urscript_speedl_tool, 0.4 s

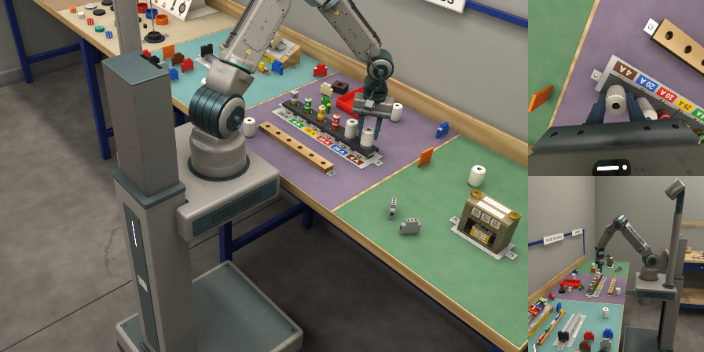R 334 886 1341, 0 100 0, -97 0 26, 36. Base. Camera 968, 2 62 79, 100 -3 0

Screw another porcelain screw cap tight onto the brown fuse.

speedl(in_tool([0.000, -0.004, 0.001, 0.00, 0.00, 2.18]), a=5)
rq_move(195)
set_base([0.000, 0.000, 0.000])
